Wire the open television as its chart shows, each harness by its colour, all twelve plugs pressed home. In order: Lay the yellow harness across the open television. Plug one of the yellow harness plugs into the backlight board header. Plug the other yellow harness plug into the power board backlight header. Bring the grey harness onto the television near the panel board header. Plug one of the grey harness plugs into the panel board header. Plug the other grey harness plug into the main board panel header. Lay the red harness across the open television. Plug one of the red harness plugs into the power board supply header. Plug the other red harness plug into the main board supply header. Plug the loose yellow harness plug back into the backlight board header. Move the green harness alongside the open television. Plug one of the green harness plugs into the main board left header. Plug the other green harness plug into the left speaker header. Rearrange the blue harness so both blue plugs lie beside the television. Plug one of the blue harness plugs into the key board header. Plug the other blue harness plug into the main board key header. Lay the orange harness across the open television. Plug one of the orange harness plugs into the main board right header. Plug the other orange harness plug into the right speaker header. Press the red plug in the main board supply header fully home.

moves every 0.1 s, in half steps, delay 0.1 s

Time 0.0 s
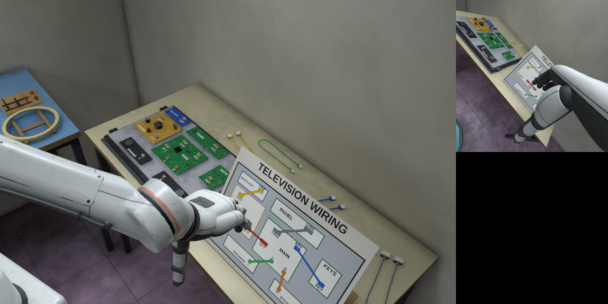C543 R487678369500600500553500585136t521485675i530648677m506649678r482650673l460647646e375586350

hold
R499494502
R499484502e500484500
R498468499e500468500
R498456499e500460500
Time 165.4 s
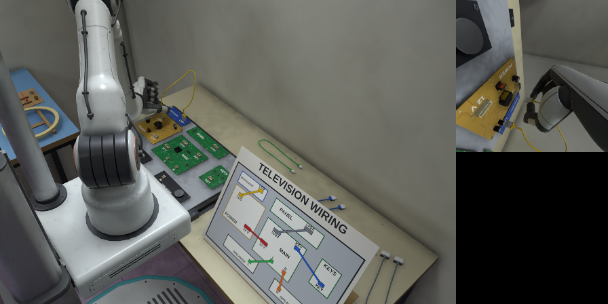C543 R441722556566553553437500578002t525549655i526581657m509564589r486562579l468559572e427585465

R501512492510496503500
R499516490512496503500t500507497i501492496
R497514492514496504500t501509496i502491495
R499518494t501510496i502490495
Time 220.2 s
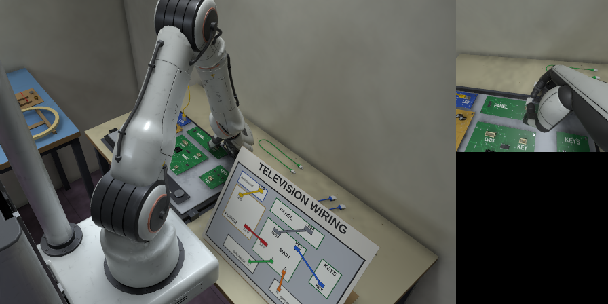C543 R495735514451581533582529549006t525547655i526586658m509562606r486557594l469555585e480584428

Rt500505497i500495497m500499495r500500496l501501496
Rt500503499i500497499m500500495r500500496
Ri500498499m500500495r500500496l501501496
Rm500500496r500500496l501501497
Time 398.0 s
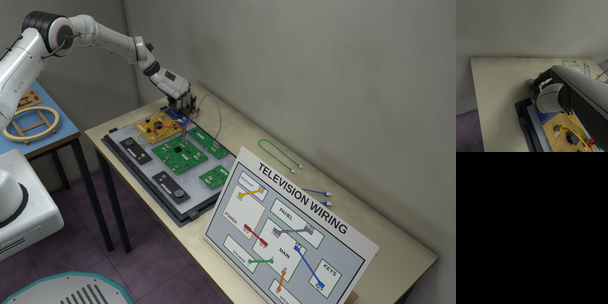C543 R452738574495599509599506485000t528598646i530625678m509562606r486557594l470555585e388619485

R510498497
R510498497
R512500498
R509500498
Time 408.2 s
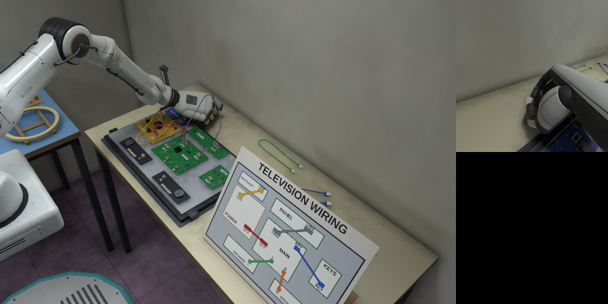C543 R481743572521584550597486482006t525546655i526584657m509561596r486557586l470557577e399621480

R490460498501502502500m500500496r500501496l500501497
R478440495502506506500t500504498i500497499m500501497
R457424489503510510500i500498499m500502499r499502499
R441420479504516515500l501500501
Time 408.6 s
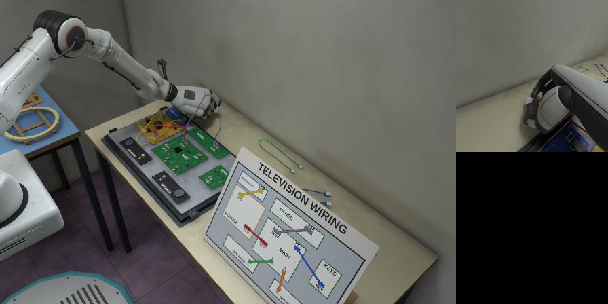C543 R477733572521584551597489479006t525546655i526583656m509562591r486559581l469559573e395609478

R438418463505520512500t500505498i501497499l501500500
R441424448504520507500i501496499m500500499r500501499
R440438428501522504500l500500499
R437454412498522504500t500506497m500501498r500501498
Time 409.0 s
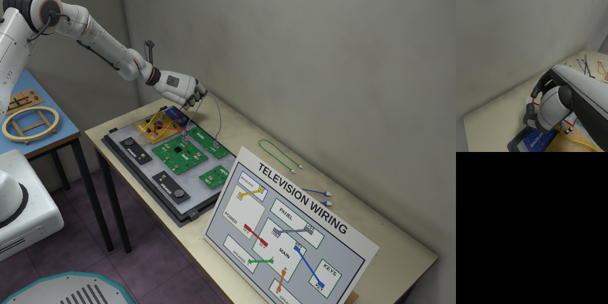C543 R464716563522583551593497464006t525546655i526583656m509563591r486560581l469559573e385592470

R436472402497522505500
R446486394497520505500l500501499
R464498385497520505500
R483504376498520504500
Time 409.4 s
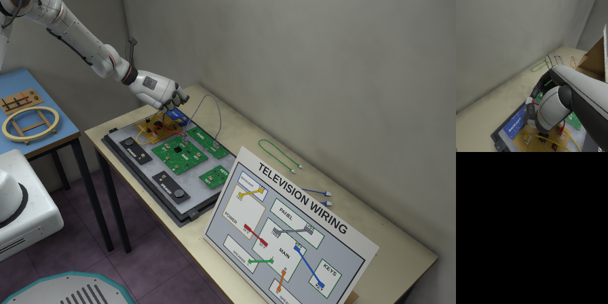C543 R452711541528584547586499450007t525546655i526583656m509564589r486561579l469559572e378580461

R496510373497520503500
R503512372497518503500
R516514382498518501500
R534520391499516498500t500505498
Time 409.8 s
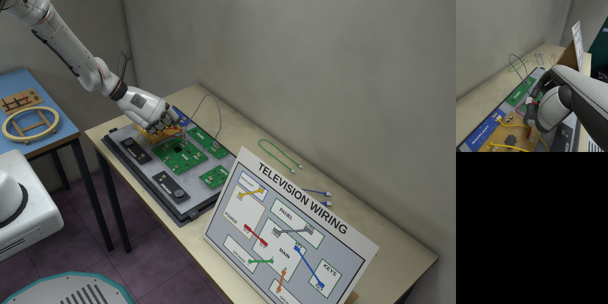C543 R452713514533584543579501438007t525546655i526583656m509564589r486561579l468560572e379574453

R556530417497512500500
R577538439498510501500
R583542472500508500500
R577544498
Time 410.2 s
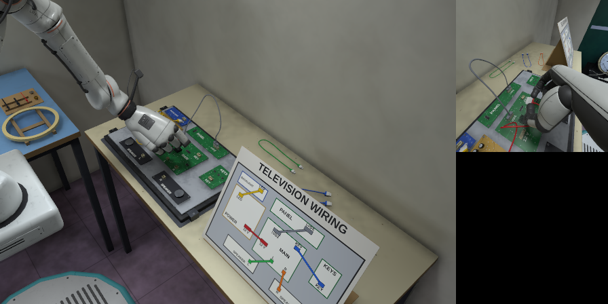C543 R463719499535585540574501433007t525546655i526583656m509564589r486561579l468560572e386576452

R556544514
R534542516499502498500
R513530510
R504522502
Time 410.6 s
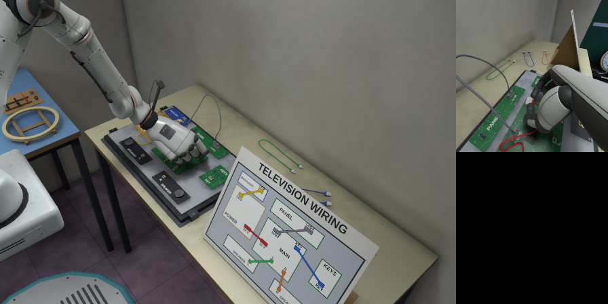C543 R476730501536585539573501431007t525546655i526583656m509564589r486561579l468560572e397587459

hold
R499502498t500503498i500498499m500499501r500500501l501499501
Rm500499503r500499503l501498503
Rm500499505r500499504l501498504
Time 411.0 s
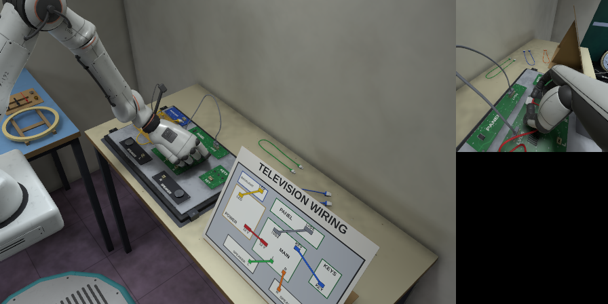C543 R477732501537585539572500431007t525546655i526583656m509564590r486561580l469559573e397588459

Rt500503499i500499500m500499505r500499504
R504500499l501499502
R510500499
R507502499
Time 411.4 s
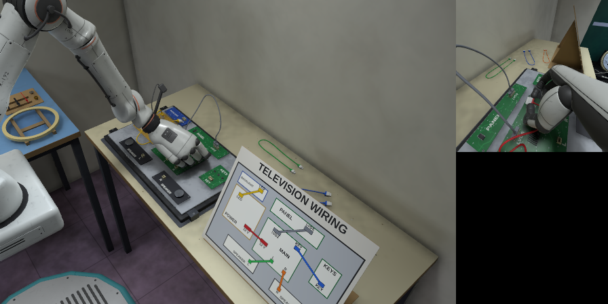C543 R477733501537585539572500431006t525546655i525584657m509562595r486559584l469557576e398589459

R502502499
R499504498
R499506498t500502499m500500502r500499501l501500501
R500508497
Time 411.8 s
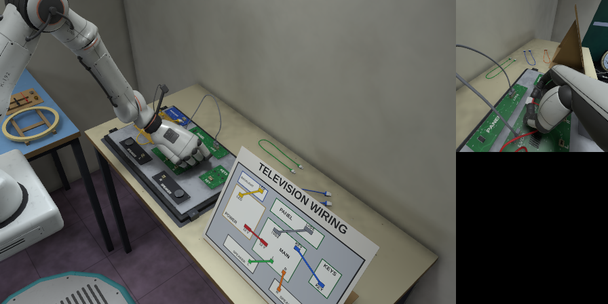C543 R478733501537585539572500431006t525546655i525585657m509562595r486559585l469557577e398589460

R499512496
R497514497
R497514497
R497516497
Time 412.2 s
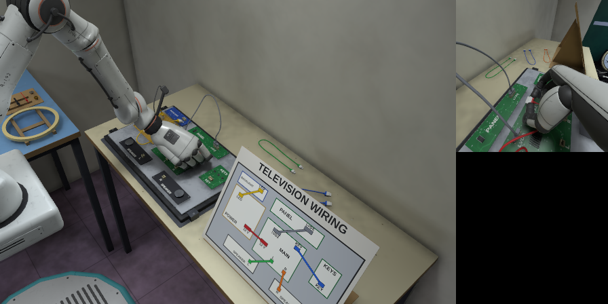C543 R478734501537585539572500431006t526546654i525586657m509562597r486558586l470557578e399590460

R497514497
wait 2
Rt499502500i501496499
Rr500500501
Rl500500501
hold
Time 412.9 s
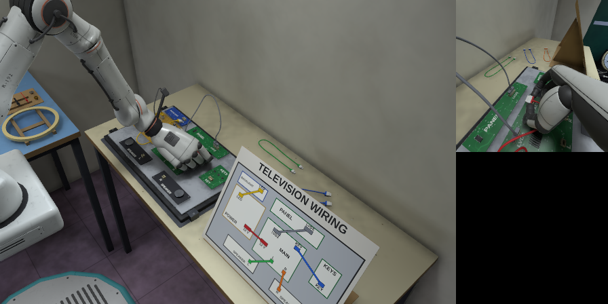C543 R478736501537585539572500431008t526545655i526586657m509562597r486558587l469557578e400591461

Rt498503500i500495498
R496504498t499505499i501493497m500500499r500501498l501501499
R496502498t499507498i501491496m500501496r500501496l501501497
Rm500500496
Rm500500496r499501496l500501497
Rm500501496r499501497l500501497
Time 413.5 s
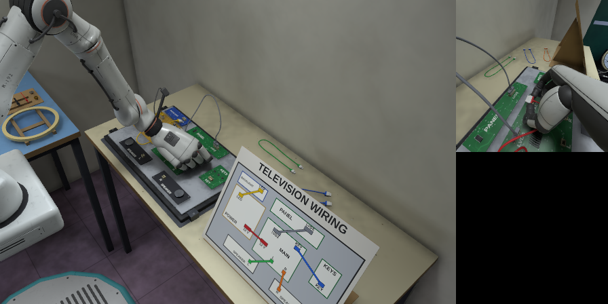C543 R478736501537585539572500431007t525545655i525585656m509563594r486559583l470558576e399591461

hold
R497500497t499508498i502490496r500501498
R497492497t500512496i503486494r500501499
R497480497500498500500t500513495i503485493
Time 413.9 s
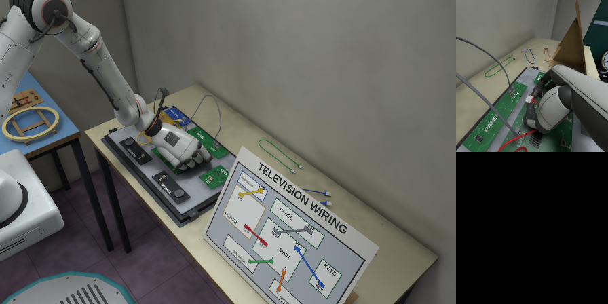C543 R478736501537585539572500431008t525545655i525585656m509564590r486560580l469559573e399591461

R496462498497492497500t501512496i502488494l500501499
R495448497492486494500t501508497i501492496m500500499r500501499
R488442495483474488500t501507498
R482438494474462485500t501509497i501491496
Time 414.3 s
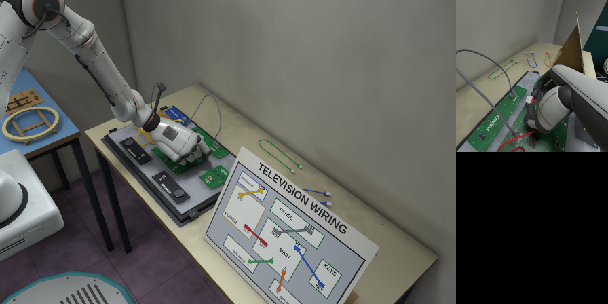C543 R477727501536585538578495437008t524545655i526584656m509564589r486561580l469560572e395584456

R479440497472454482500t501510496i501490495
R479446500469450479500t501512495i502489494
R478456502468448477500t502513495i503487494
R480464507469450479500t502514495i503486493
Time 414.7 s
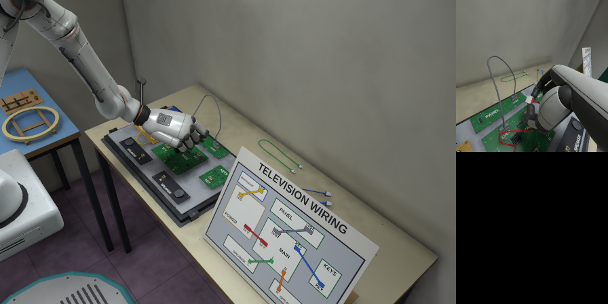C543 R472715500537588530591471472008t524545655i525584656m509564589r486561579l469560572e389576449

R481472508469450479500
R482480510469450479500
R483486511471450477500
R483488514470448476500
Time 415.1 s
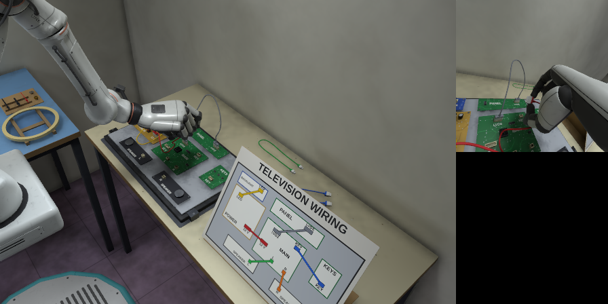C543 R468709502542588522587454516008t524545655i526584656m509564589r486561579l469560572e388573445

R482494515470448476500
R482498515472450476500
R482502515472450476500
R482504515474450475500t502515493i502487494
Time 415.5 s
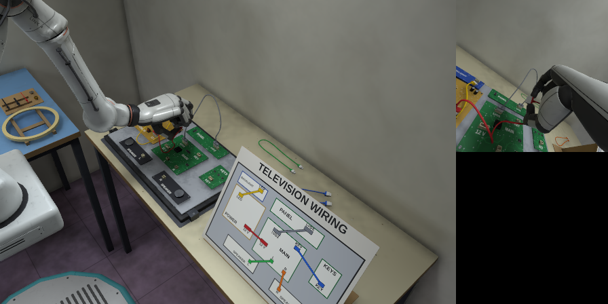C543 R465708505551584519563449558008t524545655i526584656m509564589r486561579l469560572e391573443

R479508512473450473500
R478510511474450472500
R478512511477450472500
R476514509477450472500
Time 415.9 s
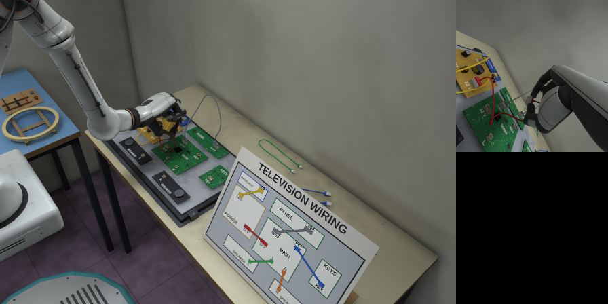C543 R461709509561576523525455586007t524546654i526585657m509564589r486561579l469560572e395575442

R475518508476448471500
R475520508477448470500
R477526506479450468500
R477532506479450468500
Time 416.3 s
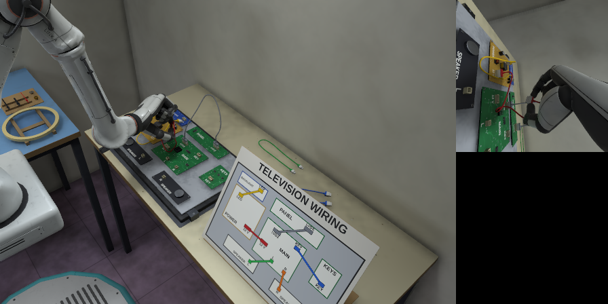C543 R457712511567567532486469594007t524546654i526585657m509564589r486561579l469560572e399577441

R480536507480452470500
R484540506483454473500
R488544505486464477500
R493542501491476486500
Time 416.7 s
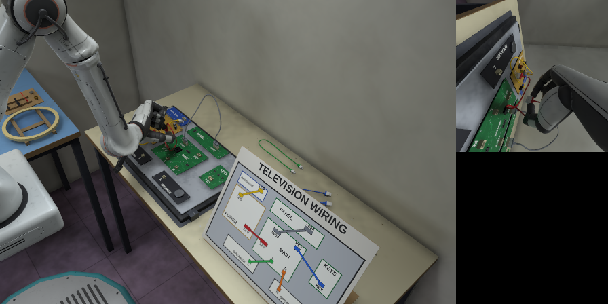C543 R452720514568556547448492585007t524546654i526585657m509564589r486561579l469560572e407582441

R494534499495488494500
R499520498499496498500
R499510498t501510496i501490495
Rt501507498i500494497
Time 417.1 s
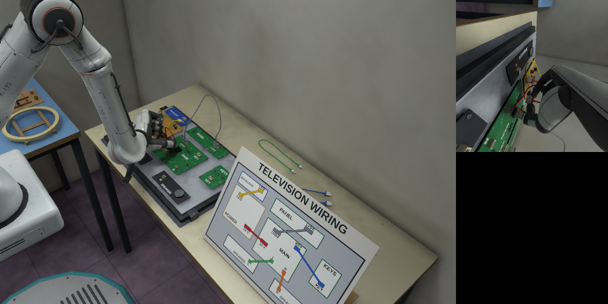C543 R451727515566553553438500578007t524546654i526585657m509564589r486561579l469560572e412588443

hold
Rt501507498
R499500498i501493497
R499506493503498503500
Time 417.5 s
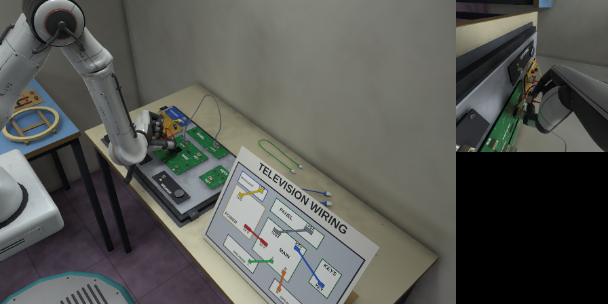C543 R451728515566553553438500578008t524545655i525585657m509564589r486561579l469560572e412588443

R499510490505498503500t501508497
R499508493504498502500t501509497i501492497
R499506496t502510496i502490496
Rt501509497i501491496
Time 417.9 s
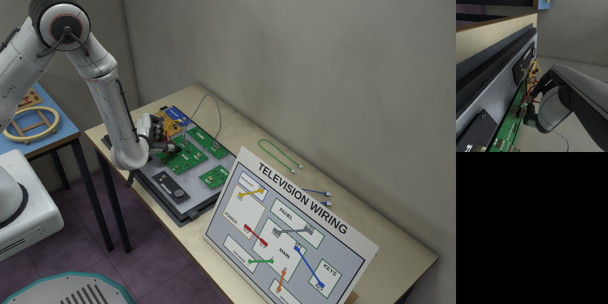C543 R451730513564553555437497577008t524546655i525585657m509564589r486561579l469560572e415591443

Rt501507497i501492496
R499498498
hold
hold
R499500498500498500500
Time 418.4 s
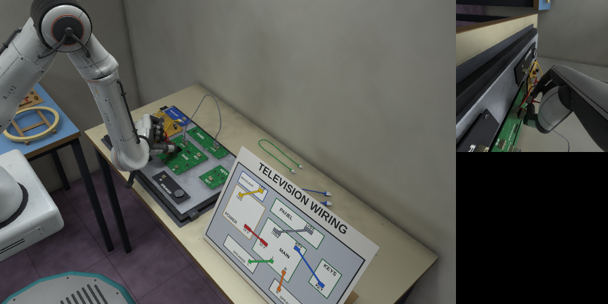C543 R451730513564553555437497577008t524545654i525585657m509564589r486561579l469560572e415591443

R497502497
R497502497500498500500
R499502498
R499504498
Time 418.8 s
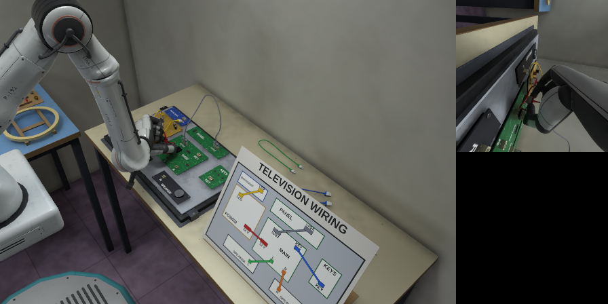C543 R451731513563553556436497576008t524545654i525585657m509564589r486561579l469560572e416592443

R499504498t502510497i502490496
R499504498t502512496i502489495
Rt502513495i502487494
Rt503515494i503486493
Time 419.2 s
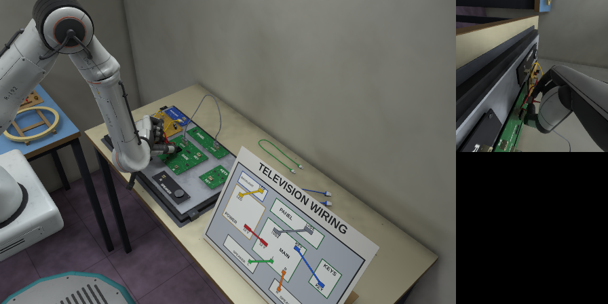C543 R451731513563553556435497576007t523546654i525585657m509564589r486561579l469560572e416592443

Rt503516493i503484492
Rt504520492i504481490
R502502499501500502500t504525488i505476486
R502504499t505526488i505475485
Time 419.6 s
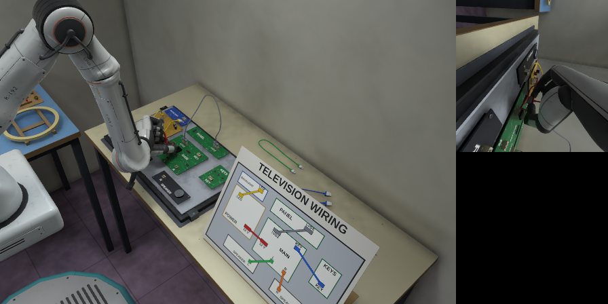C543 R451731513563554556435496576006t523547654i526585656m509564589r486561579l469560572e416592443

R502506499503500500500
R499506498503500500500
R499506498501500502500i505475486
hold
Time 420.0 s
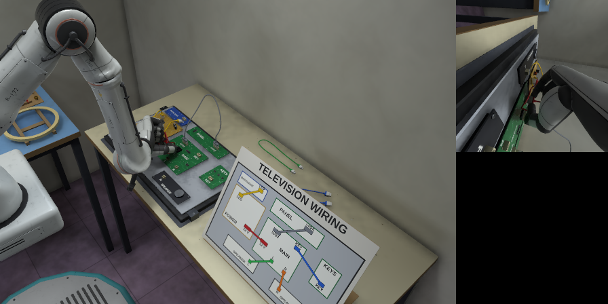C543 R451731513563553557435495576006t522547653i525585656m509564589r486561579l469560572e417593443

hold
R500508497501500502500t505526487i505474485
R500512497504500502500
R500514497505502503500
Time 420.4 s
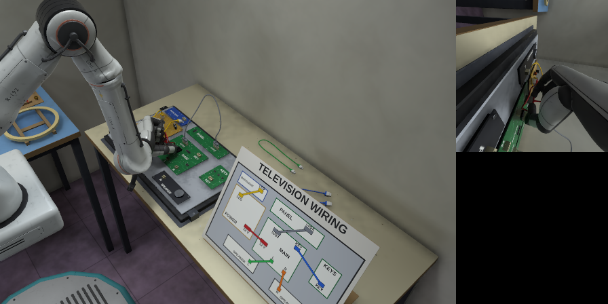C543 R451732513562553558435493576005t521548652i525585656m509564589r486561579l469560572e418594443

R502514496505502503500
R502516496505500503500
R503516497
R502514499501500502500
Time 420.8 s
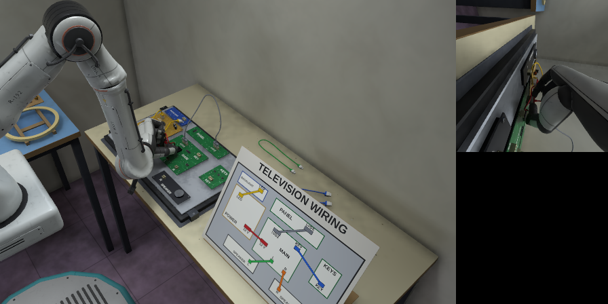C543 R451733513561553559436489576005t519548652i525585656m509564589r486561579l469560572e420597443

R500512497
hold
hold
R500508497t508522491i505476487m500500501r499500501l501499501
R499504496t506511497i502488494m500498507r500499502l501498505
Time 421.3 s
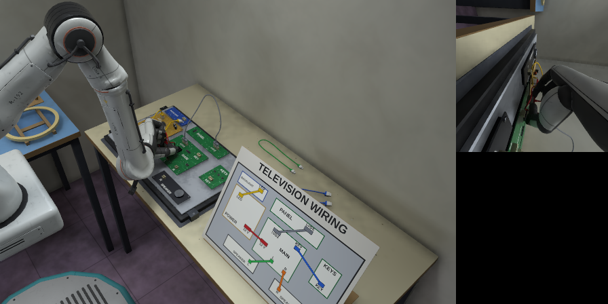C543 R451733513560553560436488576005t520548652i525585656m509564589r486561580l469559572e421597442

R497502497496500495500t505497502i500502499m500499508r500498507l501497509
R499500498492500491500t504492502i499508500m500498512r500497508l501498507
R499498498494500492500t504491502i499508500m500499510
R499496498t502493501i499507500m500500503r500500503l500500502
